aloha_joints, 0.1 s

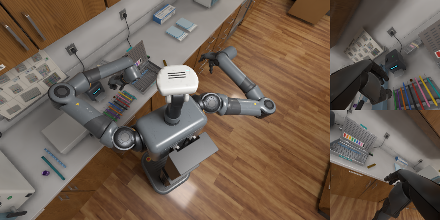R joints -62 62 61 136 83 -60 8, 345 -496 247, 0 0 -100, 100 0 0, 96, tips 17 -13 122, 29 106 123, 6 107 125, -18 107 121. L joints 104 53 -91 113 -109 102 -63, 480 107 249, 1 17 -99, -75 -65 -12, 22, tips 17 -28 123, 25 -67 125, 6 -66 125, -13 -40 66. Torso joints 757. Base. Camera -150 187 1121, 36 -26 -90, -52 -85 4
[1.812, 0.932, -1.596, 1.974, -1.897, 1.777, -1.104, 0.23, 0.017, -0.028, 0.123, 0.025, -0.067, 0.125, 0.006, -0.066, 0.125, -0.013, -0.040, 0.066, -1.076, 1.081, 1.058, 2.376, 1.445, -1.047, 0.137, 1.00, 0.017, -0.013, 0.122, 0.029, 0.106, 0.123, 0.006, 0.107, 0.125, -0.018, 0.107, 0.121, 0.757, 0.000, 0.000, 0.000]

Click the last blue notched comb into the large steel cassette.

[1.860, 1.101, -1.654, 2.093, -1.831, 1.805, -1.054, 0.23, 0.017, -0.028, 0.124, 0.025, -0.067, 0.125, 0.006, -0.066, 0.125, -0.013, -0.041, 0.067, -1.076, 1.081, 1.060, 2.378, 1.444, -1.048, 0.139, 1.00, 0.017, -0.013, 0.122, 0.029, 0.106, 0.124, 0.006, 0.107, 0.125, -0.018, 0.107, 0.121, 0.756, 0.000, 0.000, 0.000]
